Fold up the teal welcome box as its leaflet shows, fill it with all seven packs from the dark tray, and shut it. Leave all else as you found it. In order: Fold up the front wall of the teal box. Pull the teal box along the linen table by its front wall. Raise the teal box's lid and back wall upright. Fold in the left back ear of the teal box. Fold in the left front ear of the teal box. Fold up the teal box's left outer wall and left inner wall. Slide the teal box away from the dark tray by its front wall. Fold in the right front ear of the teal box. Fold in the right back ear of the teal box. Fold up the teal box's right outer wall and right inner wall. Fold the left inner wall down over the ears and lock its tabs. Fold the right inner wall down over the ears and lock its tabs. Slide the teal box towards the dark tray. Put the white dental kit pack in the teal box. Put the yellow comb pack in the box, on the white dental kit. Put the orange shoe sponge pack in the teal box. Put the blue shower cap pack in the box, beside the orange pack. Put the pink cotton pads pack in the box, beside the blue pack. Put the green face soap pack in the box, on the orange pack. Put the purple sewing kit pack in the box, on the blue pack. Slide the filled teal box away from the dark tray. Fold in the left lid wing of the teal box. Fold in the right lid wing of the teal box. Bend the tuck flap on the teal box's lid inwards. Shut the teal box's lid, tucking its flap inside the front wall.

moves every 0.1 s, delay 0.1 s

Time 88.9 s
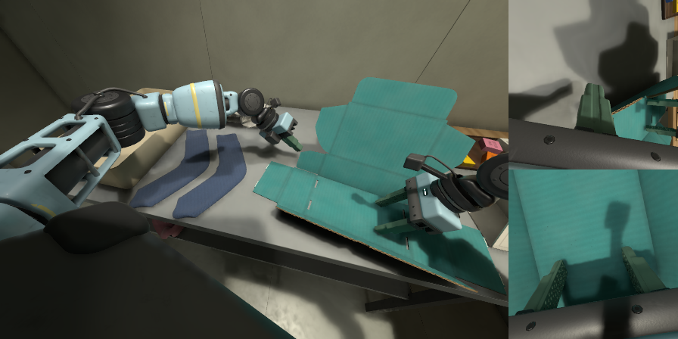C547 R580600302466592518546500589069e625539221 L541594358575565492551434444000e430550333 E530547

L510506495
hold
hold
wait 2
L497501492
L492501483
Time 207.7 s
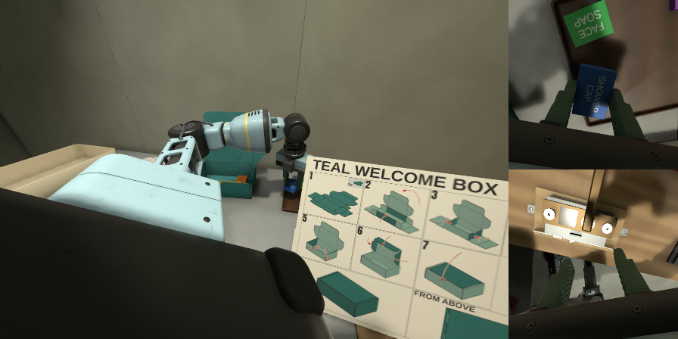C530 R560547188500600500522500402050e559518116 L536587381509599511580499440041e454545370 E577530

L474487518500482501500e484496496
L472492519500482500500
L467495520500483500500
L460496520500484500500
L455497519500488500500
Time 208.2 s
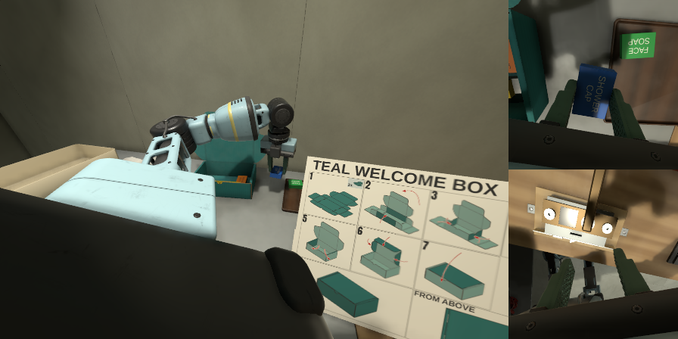C530 R560547188500600500522500402050e559518116 L520582391505599513595500469041e442541366 E577530

L452499517500492500500
L451500515500494501500e466492480
L450500515500495501500
L451500515500496500500
L451501514500496500500
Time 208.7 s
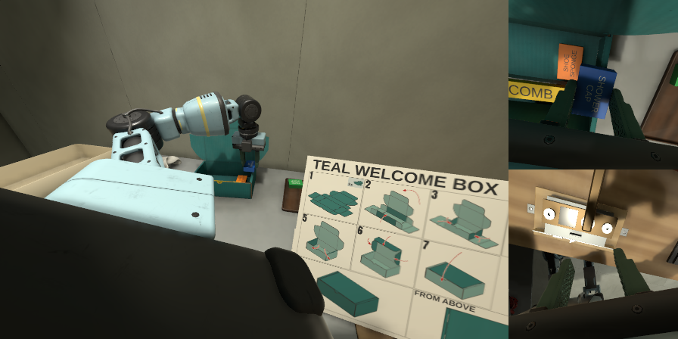C530 R560546188500600500522500402050e559518116 L493581399502599513598500482041e424535354 E577530

L454506513500496500500
L462513511500496500500e481503484
L476525507e488508491
L492534503
L499536501501500501500
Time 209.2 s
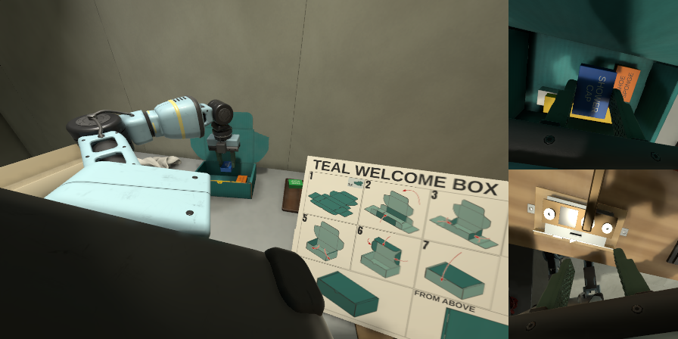C530 R560547188500600500522500402050e559518116 L475587405502599513599499488041e416536348 E577530

L501532500
L500524500
L500516500500500500510
L500508500500500500509
hold
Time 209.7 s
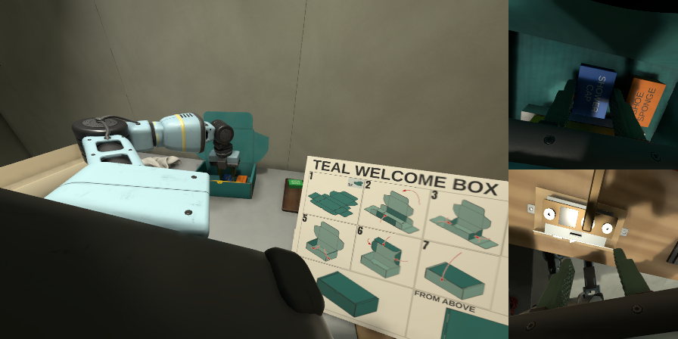C530 R560547188500600500522500402050e559518116 L474603405501599514599500488050e416538348 E577530

hold
hold
hold
L500489500
L500478499e497500497
L499467494
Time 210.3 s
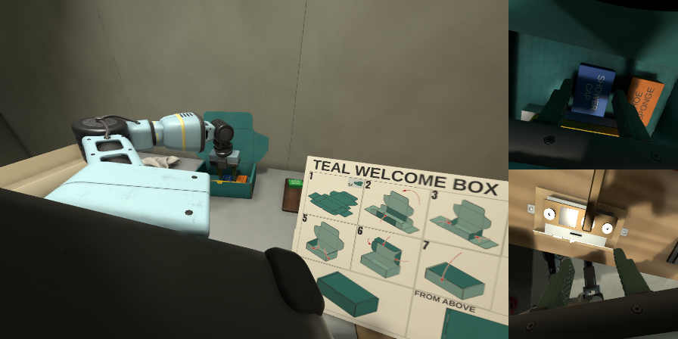C530 R560547188500600500522500402050e559518116 L474598405501599514599500488050e415537348 E577530

L501460490500500500508
L513463487500501500500
L527472486500503499500
L540485487500504500500
L548495488501504500500e525504523
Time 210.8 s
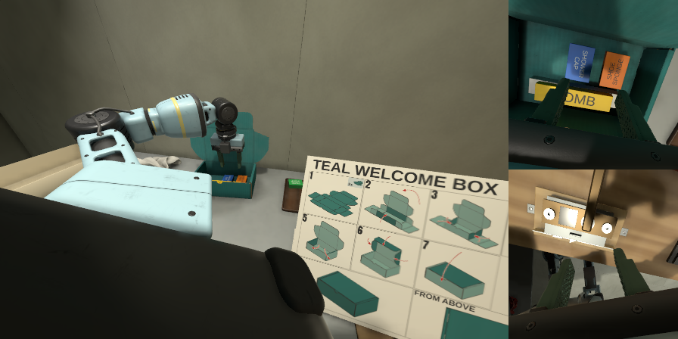C530 R560546188500600500522500402050e559518116 L484582398502599515599500485058e419534350 E577530

L552500488501505499500e530507525
L552500488501505499500e532507524
L551500488501505500500e536509524
L551500489501505499500
L552502490501505499500
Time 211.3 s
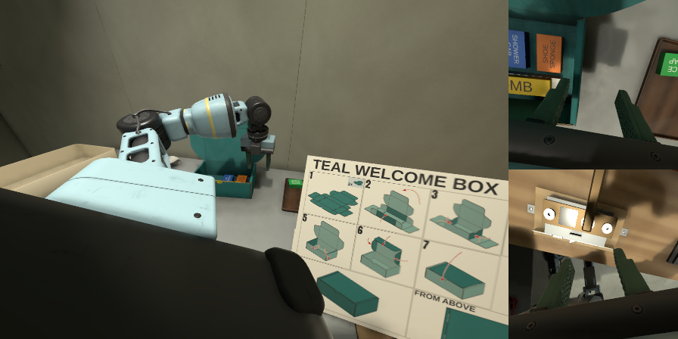C530 R560546188500600500522500402050e559518116 L512581392505599516597499476058e437538363 E577530

L552503490501505499500
L551504490502506499500
L552505491502507499500
L552506491502507499500
L552506491502507499500
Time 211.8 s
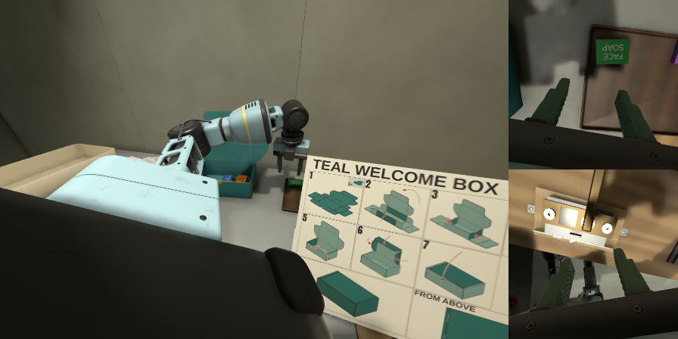C530 R560546188500600500522500402050e559518116 L541584387508598518594499465058e462548371 E577530

L551505491502507499500e550517503
L551505491502507499500e550514499
L551505492502507499500e548511496
L552507491502507499500
L552506491502507499500
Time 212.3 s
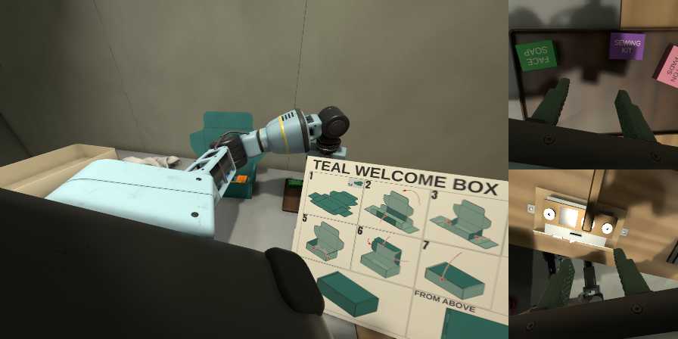C530 R560546188500600500522500402050e559518116 L568587382511597520588499453058e489556370 E577530

L551506491502507499500
L549506492502506499500
L545506493502506499500
L534504495501505499500
L522502497501503499500
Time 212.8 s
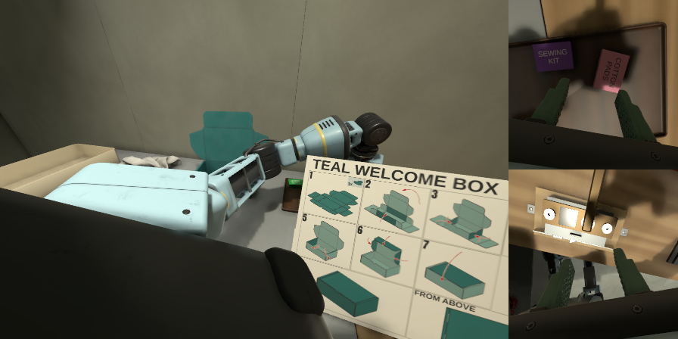C530 R560546188500600500522500402050e558518116 L593590378514597521582500443058e512558362 E577530

L511501499
hold
hold
hold
L502508502
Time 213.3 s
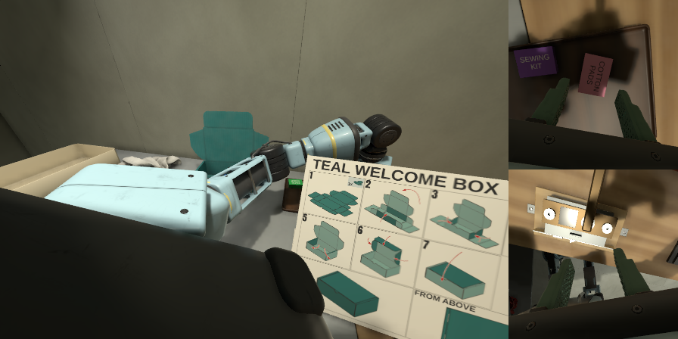C530 R560546188500600500522500402050e559518116 L596590378515597521582500442058e514558360 E577530

L505516504
L506521505
L505521505500499500500
L503519504
L503514503
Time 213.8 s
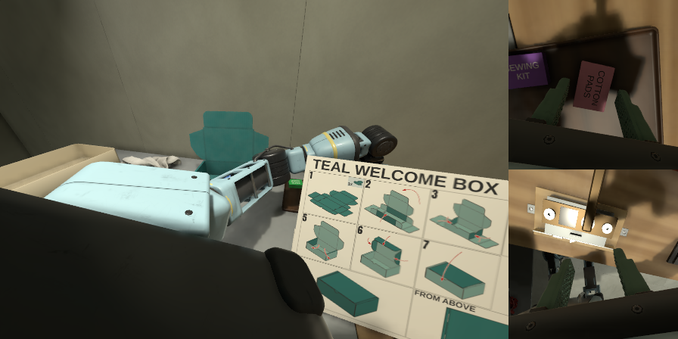C530 R560546188500600500522500402050e559518116 L598600380515597521582500443058e516562359 E577530

L501508502
hold
L500500500
L500500500500500500478
hold
hold
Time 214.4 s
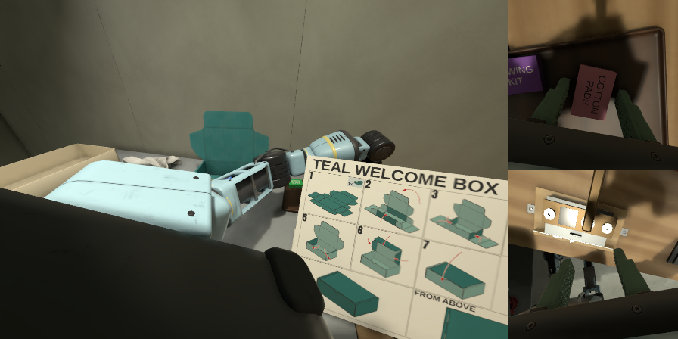C530 R560546188500600500522500402050e559518116 L598602381515597521582500443050e516563359 E577530

hold
hold
hold
L499489498500500500494
L496477495e497489503
L489465494500499500500e492485506
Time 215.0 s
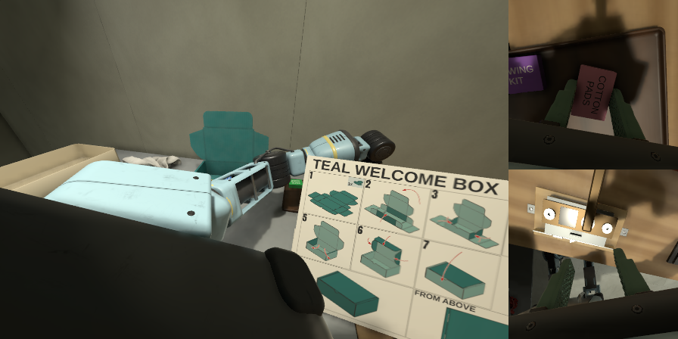C530 R560546188500600500522500402050e558518116 L598599380515597521582500443041e515561359 E577530

L480461494500498500500e487486509
L466469499500496500500e474490515
L455482505500495500500
L449492509499493501500
L447496511499492501500
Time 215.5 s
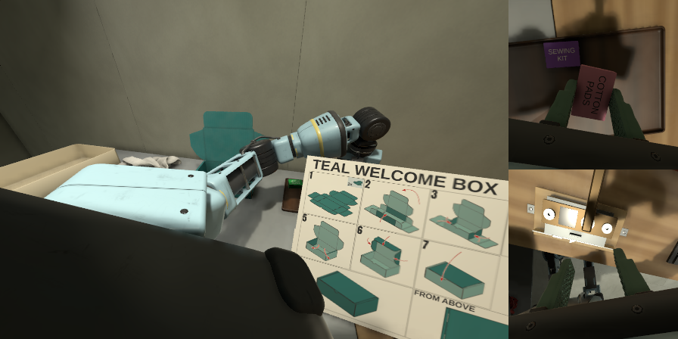C530 R560546188500600500522500402050e559518116 L582584380514596523586500448040e499557367 E577530

L447498511499493501500
L447497510499493500500
L447497510500493500500
L447497511500493501500
L447497511499492501500
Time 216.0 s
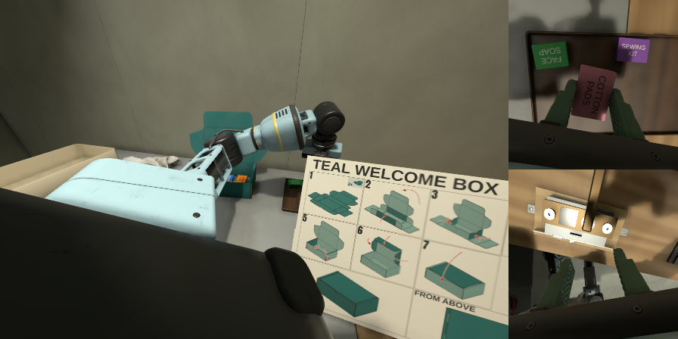C530 R560546188500600500522500402050e559518116 L553582385511596525592500460040e472552372 E577530

L447497510499492500500
L447498510500493500500
L447498510500494500500e451481487
L448497511499494500500e452483483
L449498512499495500500e455483480
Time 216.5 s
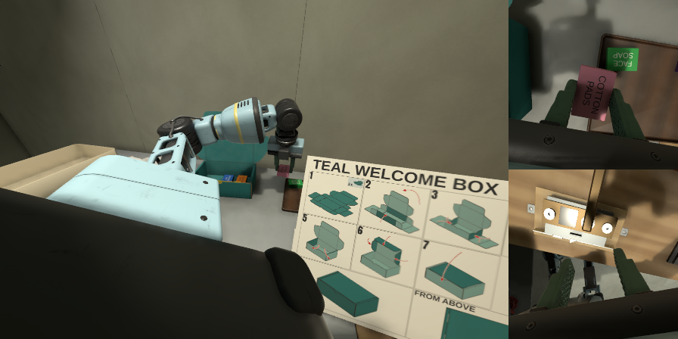C530 R560547188500600501522500402050e559518116 L525581391508596525596499473040e443541366 E577530

L448500512500496501500e456485477
L449499512500496501500e460488476
L448500514500496500500e462491474
L448500514500497500500e465493473
L448500513500497500500e468496473
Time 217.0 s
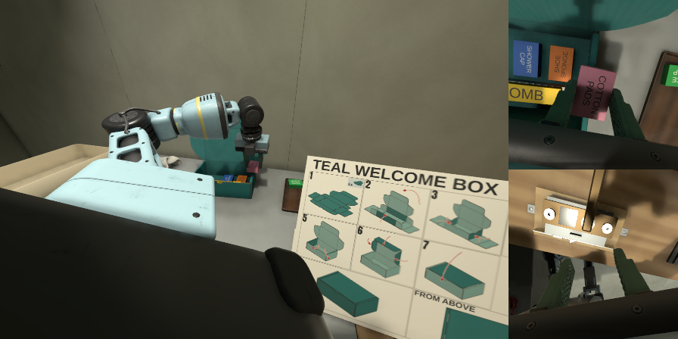C530 R560547188500600500522500402050e559518116 L496581398506597525598499481040e421535353 E577530

L448500513500497501500e472498474
L448501513500497501500e475499475
L448501514500497500500e478501476
L451505513500497500500e481503478
L457511511e485505482
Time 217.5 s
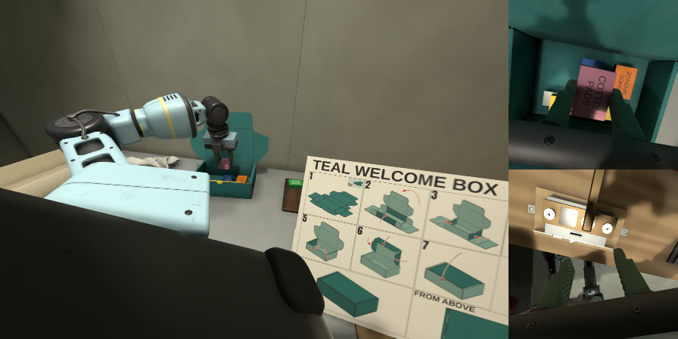C530 R560547188500600500522500402050e559518116 L468581405504597526599499486040e408535339 E577530

L474523507500499501500e491507490
L490533503e496509497
L498536501e498510500
L500533500
L500525500
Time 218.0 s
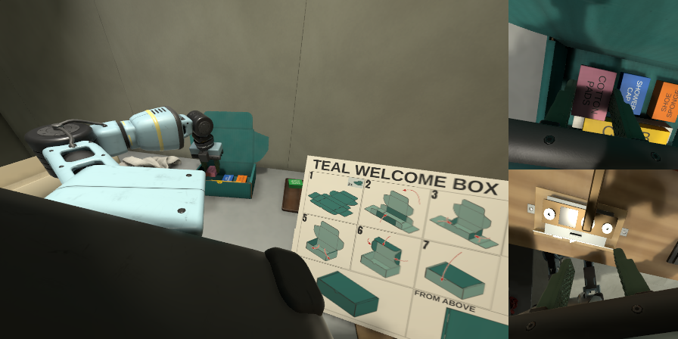C530 R560546188500600500522500402050e559518116 L459594407503597525599500487040e405539337 E577530

L501517500500500499510
L501508500
hold
L500500499
hold
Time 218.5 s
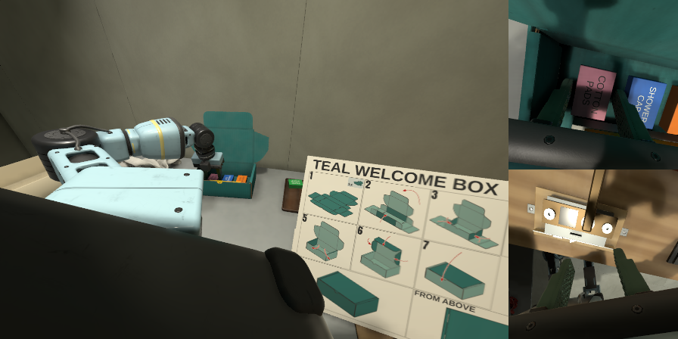C530 R560547188500600500522500402050e559518116 L459602407504597525599500487050e405541337 E577530

hold
hold
L500489500
L500477499
L499465494e497492494
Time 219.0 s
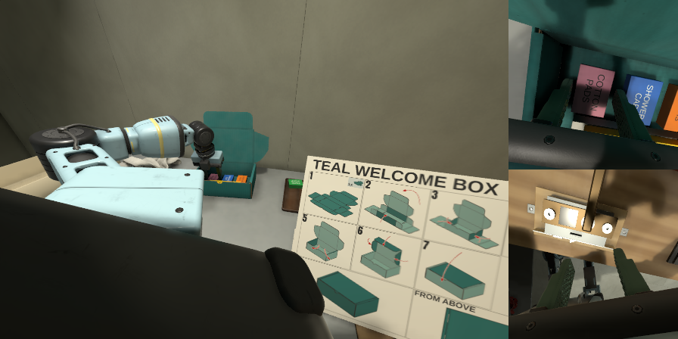C530 R560547188500600500522500402050e559518116 L459598407504597525599500487050e405539337 E577530

L501459489500500500505e497490493
L515464487500503501500e502490500
L531475487500507501500
L545487488499510501500
L550496489499511501500
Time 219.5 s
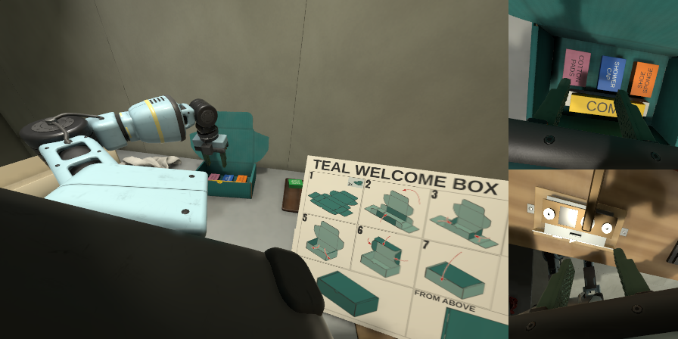C530 R560546188500600500522500402050e559518116 L470582400505597525598501479055e408534339 E577530

L554500489499511500500e524501528
L554500489499511500500e527504529
L553500489499512501500e530504529
L552500489500512501500e532505528
L552500490500513500500e535507527
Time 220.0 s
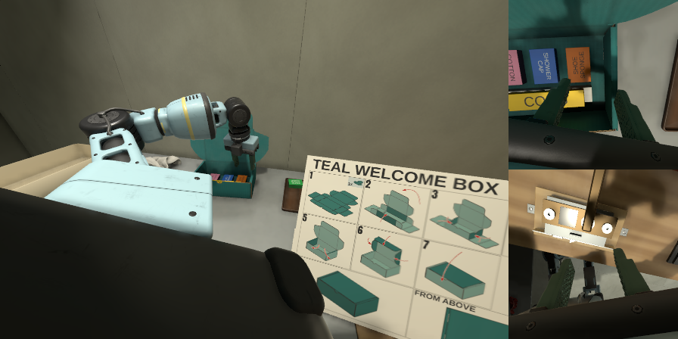C530 R560546188500600500522500402050e559518116 L499581394508597522591502458055e424535355 E577530

L550501492499514500500e538510526
L543502495499516501500
L536503498499518501500
L528505500499519501500
L523505502499519501500
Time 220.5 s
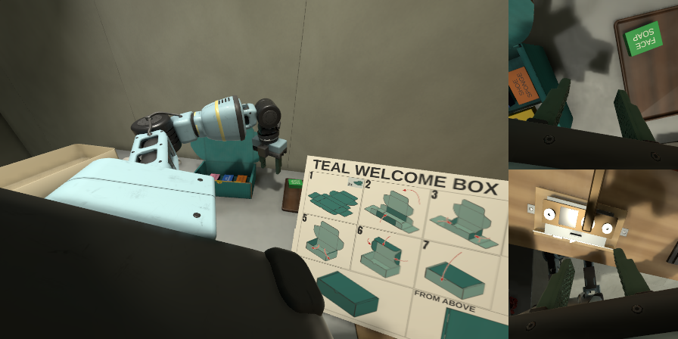C530 R560546188500600500522500402050e559518116 L521583392512598517573503432055e441540365 E577530

L520504504499518501500
L518504504499518501500
L516505505499519501500
L515505505499519501500
L514505505499518501500
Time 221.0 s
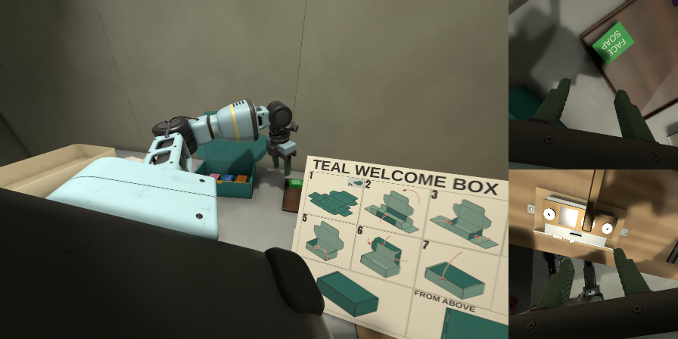C530 R560546188500600500522500402050e559518116 L531585395515598510545502411055e450544369 E577530

L514505505499518501500
L514505505499519501500
L514506505499519501500
L513506505499518501500
L513505505499518501500
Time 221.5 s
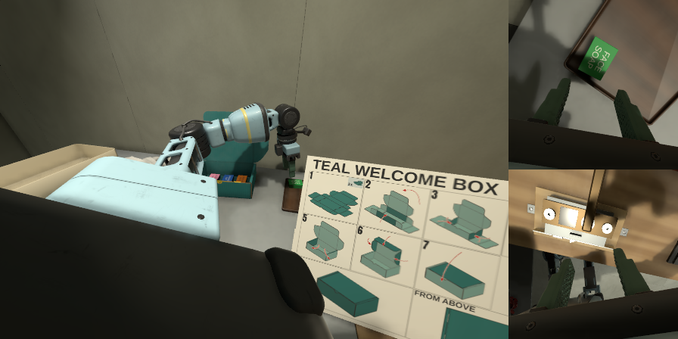C530 R560546188500600500522500402050e559518116 L538588397515599502512501401055e459547371 E577530

L513504505499518501500
L512504505500516501500
L507503503500509500500
L503501501500503500500
hold
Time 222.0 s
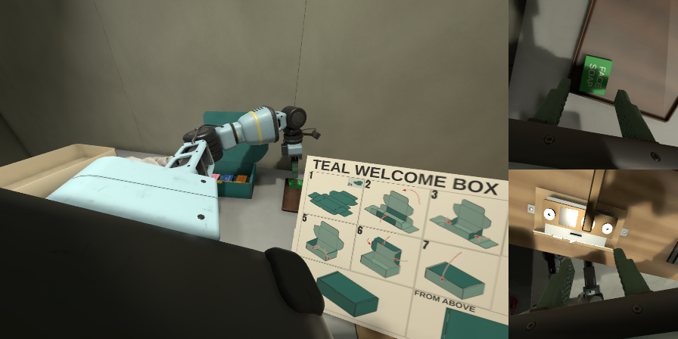C530 R560546188500600500522500402050e559518116 L543590399514599498490500401055e466550372 E577530

hold
L502508498
L504517497
L505522497
L505522497
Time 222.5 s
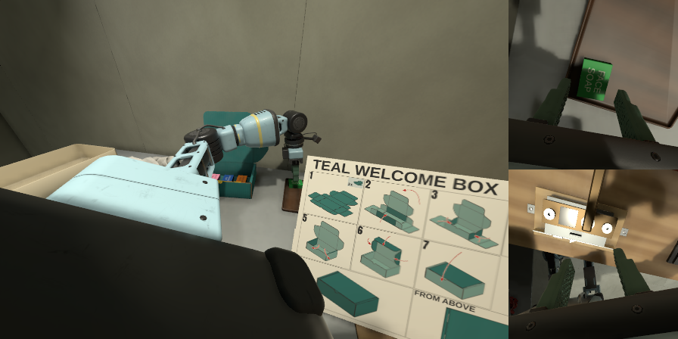C530 R560546188500600500522500402050e559518116 L544595398514599498490500401055e466550372 E577530

L504519498
L503515499
L501509500
hold
hold
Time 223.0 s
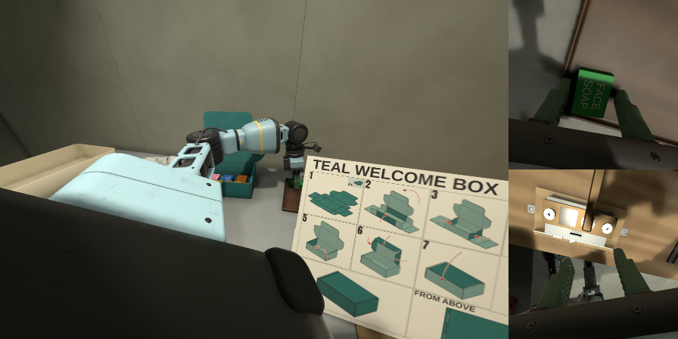C530 R560546188500600500522500402050e559518116 L546602398514599498490500401055e466552372 E577530

L500500500500500500478
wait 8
L500500500500500500493
L500500500500500500504
hold
hold
hold
hold
L499489500
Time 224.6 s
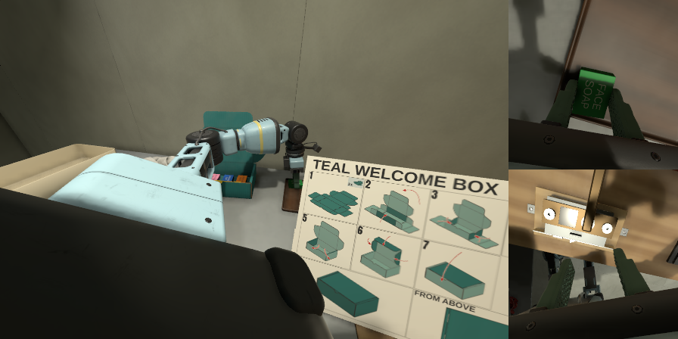C530 R560546188500600500522500402050e559518116 L545602398514599498490500401039e466552372 E577530

L496477500500499500500
L492466500500496500500
L489463499500492500500
L487471498500487500500
L487482497500483500500
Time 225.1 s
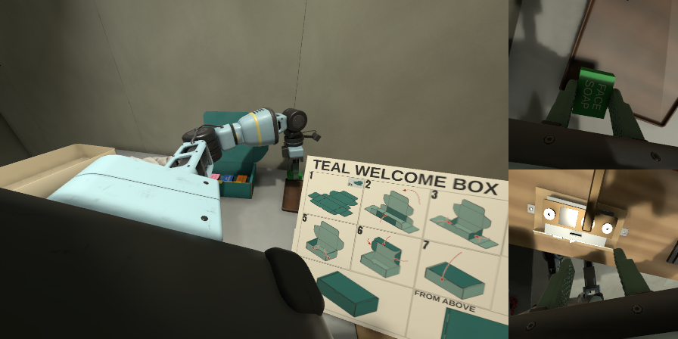C530 R560546188500600500522500402050e559518116 L542588398514599500499500400039e463549371 E577530

L487490497500482500500
L487494497500481500500
L487496497500481500500
L487497496499482500500
L487498496499482501500e489497498
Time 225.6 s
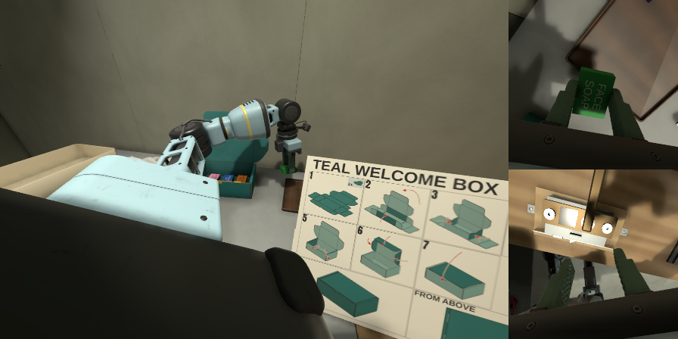C530 R560546188500600500522500402050e559518116 L535583396514599505533500406039e455545370 E577530

L487498497500481501500e490499498
L488497497500481500500
L487497497500482500500
L486498497500482500500
L484498498500482500500
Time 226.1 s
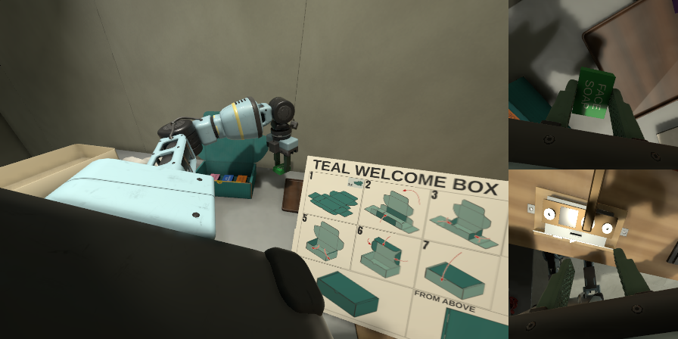C530 R560547188500600500522500402050e559518116 L528582394511599509563500423039e449543368 E577530

L482498499500481500500
L481498500500481500500
L478498502500482500500
L475498504499482500500
L469499508499481500500e479495490
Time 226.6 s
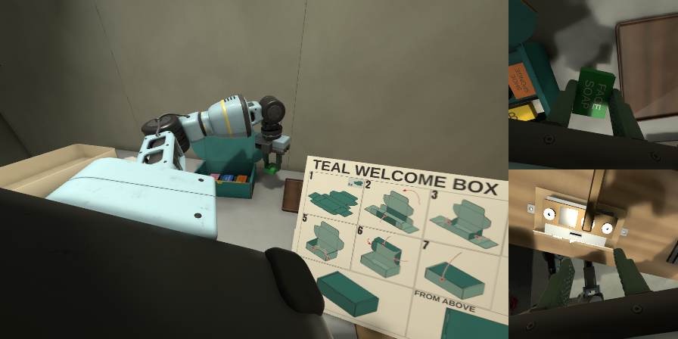C530 R560547188500600500522500402050e559518116 L517581394507599512586500449039e440540365 E577530

L463500511500481501500e475495487
L457500515500482501500e472493484
L453502517500483500500e472492482
L460511515500486500500e476495484
L470522511500489500500e483498488
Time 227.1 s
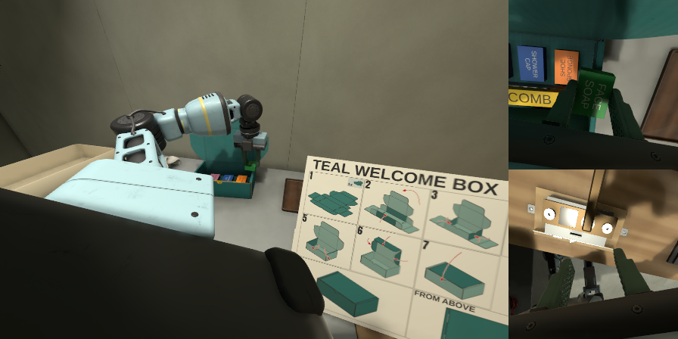C530 R560546188500600500522500402050e559518116 L497581400503599513598500478039e428537358 E577530

L485530506e491501494
L495532502e497503498
L500525500501500501500
L500517500501500500510
L501508500500500500509
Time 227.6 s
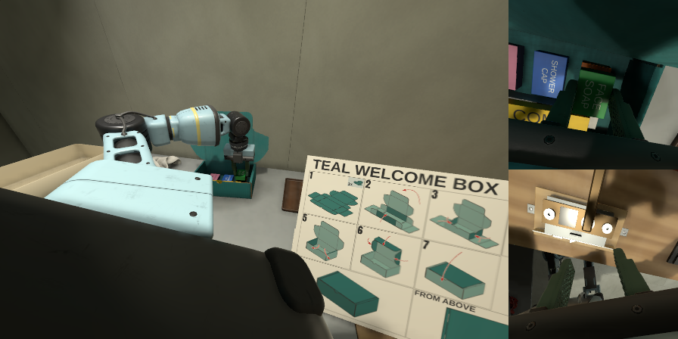C530 R560546188500600500522500402050e559518116 L489595403501599514599500488039e424537355 E577530

hold
L500500500
hold
hold
hold
L500490500
